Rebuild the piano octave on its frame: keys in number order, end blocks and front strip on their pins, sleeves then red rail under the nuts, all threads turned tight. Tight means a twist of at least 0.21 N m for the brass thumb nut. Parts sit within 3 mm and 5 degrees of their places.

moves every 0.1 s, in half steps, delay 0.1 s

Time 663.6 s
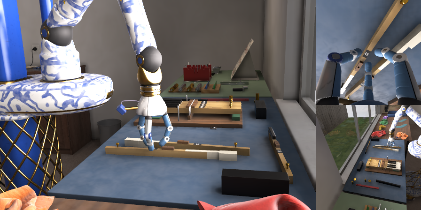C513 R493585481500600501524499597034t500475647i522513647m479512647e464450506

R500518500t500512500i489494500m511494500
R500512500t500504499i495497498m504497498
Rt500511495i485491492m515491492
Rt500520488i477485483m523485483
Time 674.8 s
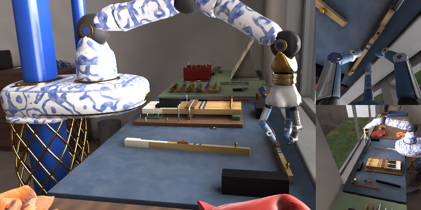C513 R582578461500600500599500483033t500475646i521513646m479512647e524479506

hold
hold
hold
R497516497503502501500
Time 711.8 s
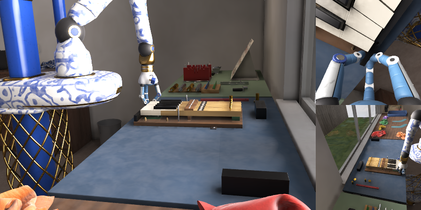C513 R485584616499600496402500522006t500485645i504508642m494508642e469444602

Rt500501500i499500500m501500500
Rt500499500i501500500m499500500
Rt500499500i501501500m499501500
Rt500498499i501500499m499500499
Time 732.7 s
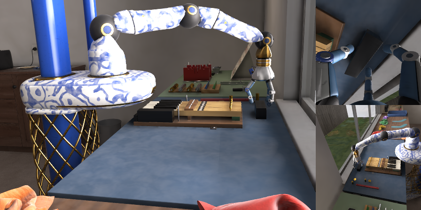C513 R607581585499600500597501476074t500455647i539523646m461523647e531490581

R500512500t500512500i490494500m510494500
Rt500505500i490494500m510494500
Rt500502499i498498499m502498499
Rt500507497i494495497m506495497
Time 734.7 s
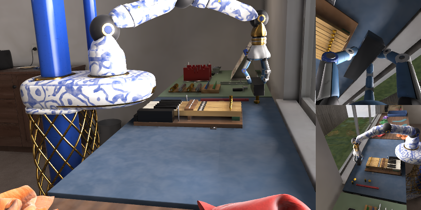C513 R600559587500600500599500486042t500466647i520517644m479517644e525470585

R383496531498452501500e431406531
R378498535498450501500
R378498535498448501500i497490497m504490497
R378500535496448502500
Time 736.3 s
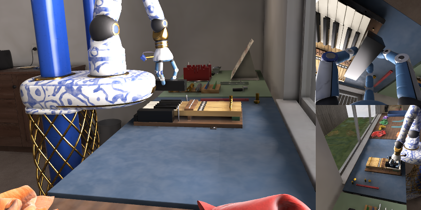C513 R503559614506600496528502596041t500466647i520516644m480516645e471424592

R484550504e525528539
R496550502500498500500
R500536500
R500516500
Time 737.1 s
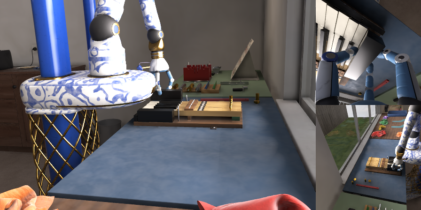C513 R500570615506600496524502597041t500466647i520516644m480516645e475430601

R501530502
R502520499
R500516500
R500516500
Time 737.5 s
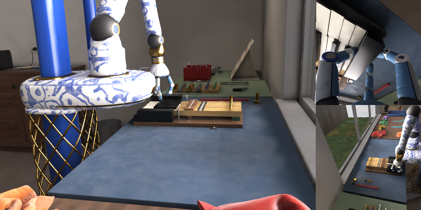C513 R500576615506600497524501597041t500466647i520516644m480516645e479435605

hold
Ri496490497m504491497
R500498500
hold
R500500500t500511497i496494498m504494498
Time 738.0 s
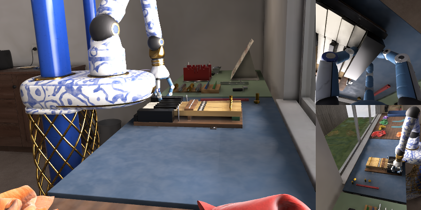C513 R500578615506600497524501597041t500465647i520516644m480516644e481436606

Rt500504499i499498499m501498499
Rt500499500i501500500m499500500
Rt500499500i501500500m499501500
Rt500498500i502501500m498501500
Rt500498500i503501500m497501500
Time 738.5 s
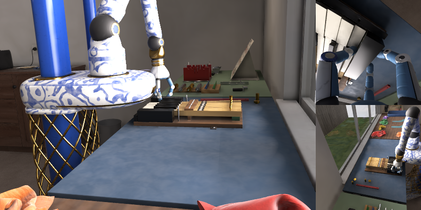C513 R500578615506600497524501597044t500463647i521517644m479517645e481436606

Rt500495500i508503501m492503501
Ri510502501m488503501
Ri509501502m491501502
Rt500499500i506500501m494500501
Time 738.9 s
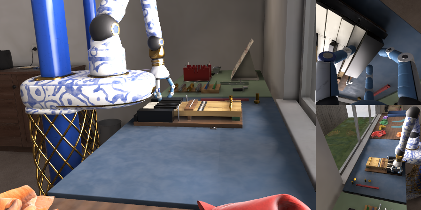C513 R500578615506600497524501597058t500459647i529519645m471520646e481436606

hold
hold
R500478500t500506500i496497501m504497501
R505458502t500512500i491494501m509494501
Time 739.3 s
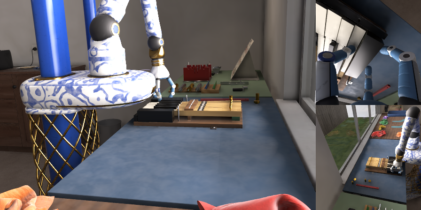C513 R500578615506600497524501597062t500459647i533519646m467520646e481436606

R526454506t500513500i490494500m510494500
R555466512501500502500t500506499i499499499m502499499
R590482519t500508497i489494496m511493496
R614494524501500502500t500503500i498499500m503498500
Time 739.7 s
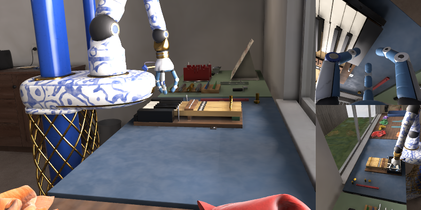C513 R508570617505600498524501597042t500471646i525514646m475515646e479431600

R624500528501500502500t500505499i494496498m507496498
R626500528501500502500t500514495i484491492m516491492
R624500528501500502500t500499501i501501501m499500501e561546505
R624500528501500502500t500506499i493496498m508496498e560552508
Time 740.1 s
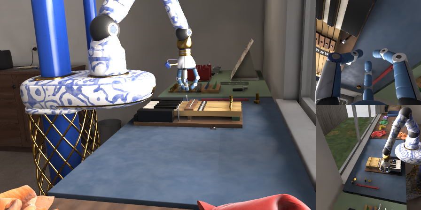C513 R534569623503600498523501597017t500481643i514508642m487508642e492438599

R627502529503500501500t500493504i509505505m490506505e561560505
R627502529
R627500529503500501500i507504503
R624500528
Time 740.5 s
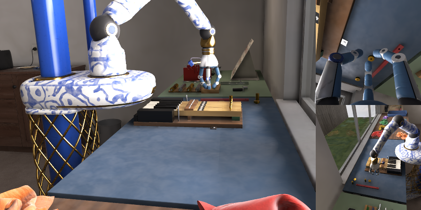C513 R560569630501600499523501597030t500476647i519511646m480511646e505451600

R613506527t500499500
R592512524502500499500
R559526517
R529536507
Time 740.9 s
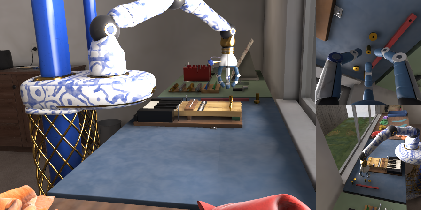C513 R582571635499600499524501597034t500475647i521512646m478513647e517470600

R508526503
R501510502
hold
hold
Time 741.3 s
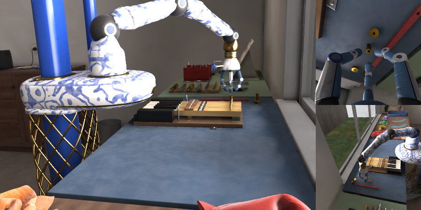C513 R584576635500600500524500597034t500475647i521512646m478513647e520477601

R500512500
R498526501502500499500
R498532501
R499528498t500503500i498499500m502498500
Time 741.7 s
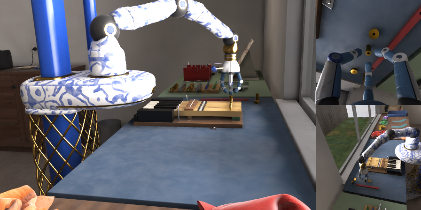C513 R584579636500600500524500597034t500475647i521512646m478513647e520478601

R499522498t500509500i493496500m507496500
R500520500t500513500i490494500m510494500
Rt500504500i497498500m504498500
Rt500505498i494496497m507496497
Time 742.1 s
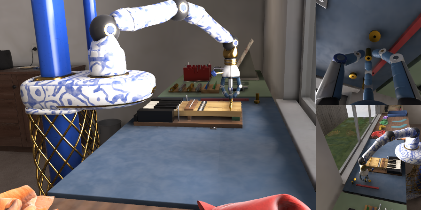C513 R584584635500600500524500597017t500485647i515509647m485509647e521482601

Rt500503500i498499500m502499500
Rt500502499i498499499m502499499
R500500500t500504498i495498498m505497498
Rt500507496i491495495m510494494
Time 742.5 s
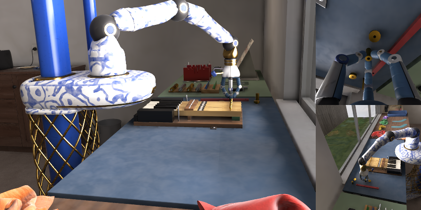C513 R584584636500600501524499597013t500486647i513507646m487508646e521482601

Rt500508496i490495495m510494494
Rt500507497i491495496
R500496500
R500482500i492496496
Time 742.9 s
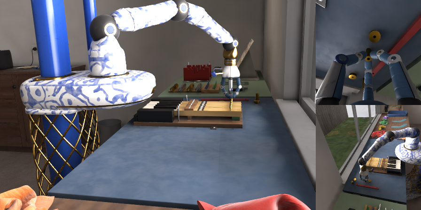C513 R584584636500600501524499597010t500487646i512506645m488507645e521482601

R500464500
R500438500
R499414498
R491400493501502502500
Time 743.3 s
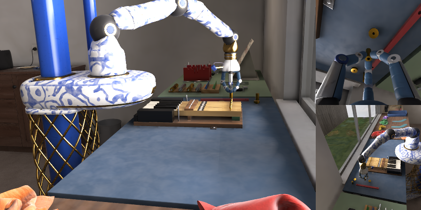C513 R584575636500600501524499597010t500487646i512506645m488507645e520477600

R478402488499506503500
R451430475498512501500e458410492
R423462461498520501500e444404491
R403482449498526501500e440406486
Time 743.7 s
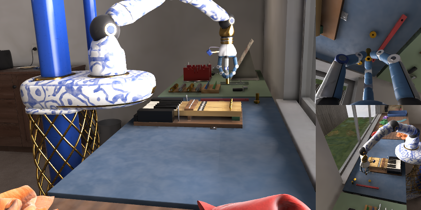C513 R577558632500600500529500596010t500487646i512506645m488507645e514460598

R392494443499530503500e438414482
R389500442499530503500
R387500441498530501500
R387500441496530502500
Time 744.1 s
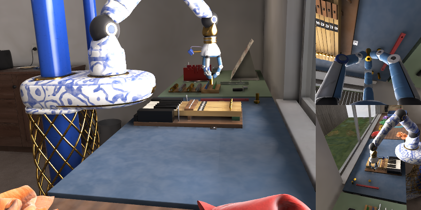C513 R555557620500600500549500587010t500487646i512506645m488507645e501442594

R390500444496528502500
R401506450497526503500t500506497i491497495m509494495
R418516458499522503500
R445528473498516501500
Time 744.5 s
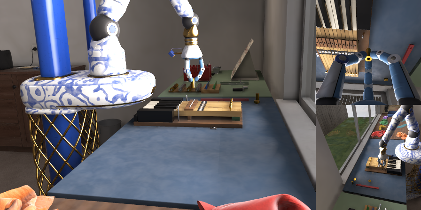C513 R533557609500600499565501576010t500487646i511506645m488507645e489431590

R472532484498508501500
R489522494
hold
hold
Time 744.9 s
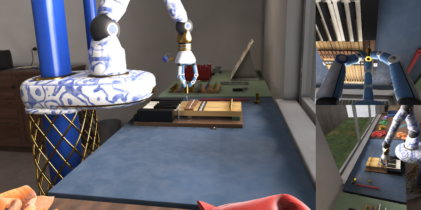C513 R527562606500600498569502573010t500487646i511507645m488507645e488430590

R500500500
hold
R500508500501500502500
R500514500503500503500
R500514500
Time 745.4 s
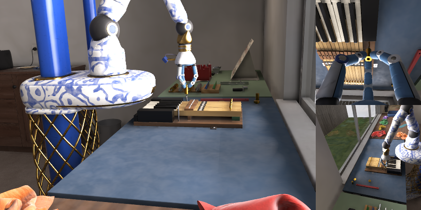C513 R527564606499600498568502573010t500487646i511507645m488507645e489431590

R500512500
R498510501
R500510500
hold
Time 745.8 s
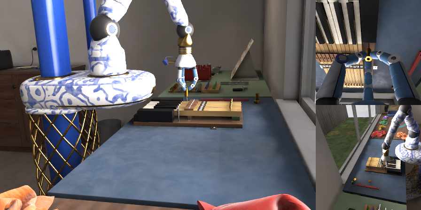C513 R527566606498600499568502573010t500487646i511507645m488507645e491433590

hold
hold
R500512500
R500528500
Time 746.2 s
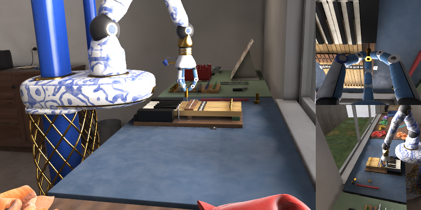C513 R527567606498600499568502573010t500487646i511507645m488507645e492433590

R500538500
R501538502t499506497i492496496m510495495
R500534500
R499528498
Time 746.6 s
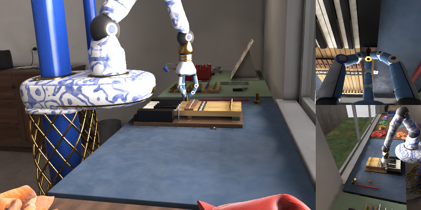C513 R527575606498600499568502573010t500487646i511507645m488507645e497437593

R499522498
R500516500t499505498i494497497m508496496
Rt500502499i498499499m503499499
Rt500499500i501500500m499500500
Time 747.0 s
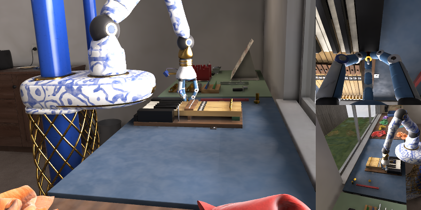C513 R527579606498600499569502573010t500487646i511506645m488507645e500441594

Rt500499500i501501500m499501500
Rt500498500i502501500m498501500
Rt500498500
hold
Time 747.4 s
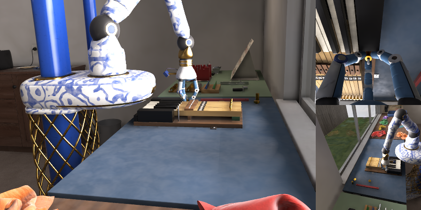C513 R527579606498600499569502573015t500485646i513508645m486508646e500441594

hold
Ri502501500
hold
R500498500
R500496500
hold
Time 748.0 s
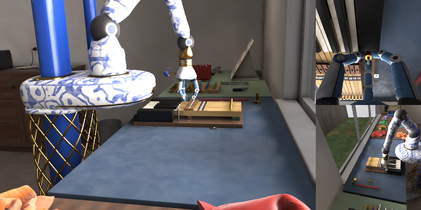C513 R527579606498600499569502573017t500484646i514509645m485508646e500441594

Rt500498500
Ri501500501m499501500
Rt500498500
Rt500498501
R500496500t500495501i503502501m497502501
R500480500t500490501i507504501m494503501
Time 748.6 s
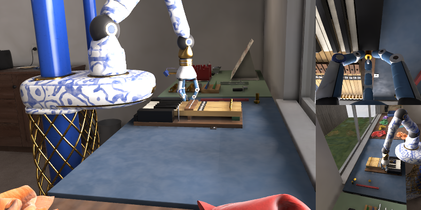C513 R528579606498600499569502573019t500483646i515509646m484509646e500441594

R502462499t500490501
R517456495t500494500i504502500m496502500
R542462491499500498500t500500499
R574478486t500502500e514506492
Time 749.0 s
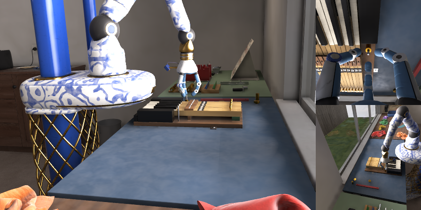C513 R530571606499600500568501573035t500473647i522512647m479512647e496437592

R600492485501500497500t500502500e534524492
R615500480501500497500
R619500479500500496500
R619498479
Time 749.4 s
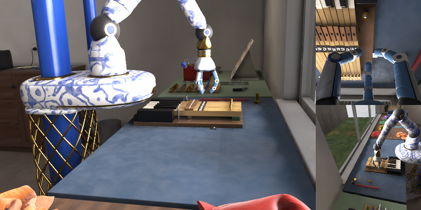C513 R551570602500600500569500573034t500475647i522512647m479512647e503441590

R619500479500500496500
R619500479502500495500
R619500479
R617500479500500496500
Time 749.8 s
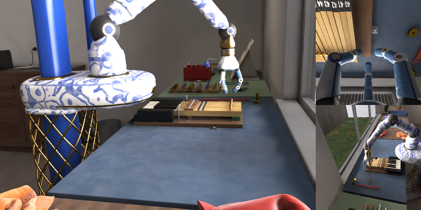C513 R576569598502600501568498573034t500475647i522512647m478512647e514451586

R615502480500500496500
R603506483502498495500
R583514487
R551526492500500496500
